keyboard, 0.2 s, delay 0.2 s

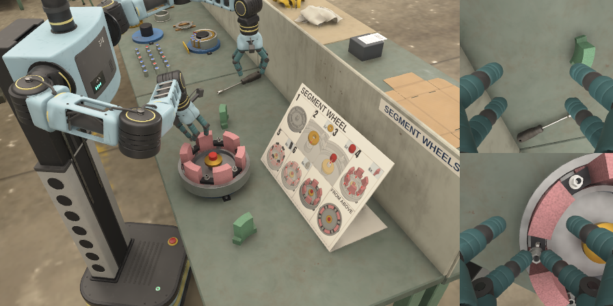R -171 785 1022, 17 97 19, 76 0 -64, 52, tips 19 -34 131, 19 34 131, -19 11 131, -19 -11 131. L 26 673 1217, 0 100 0, -100 0 -4, 58, tips 19 37 131, 19 -37 131, -19 -37 131, -19 37 131. Base. Camera 919, -5 65 76, 100 7 0

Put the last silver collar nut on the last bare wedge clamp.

R> f4 s1 L> x1
